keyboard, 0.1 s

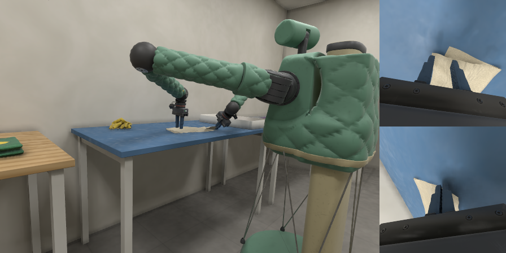R 206 219 1547, -40 73 56, 47 68 -56, 2. L -59 196 1357, -2 100 3, -65 -4 76, 33. Base. Camera 1040, 1 14 99, 100 -4 0

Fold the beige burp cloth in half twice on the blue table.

L> d3 f3 s1 q1
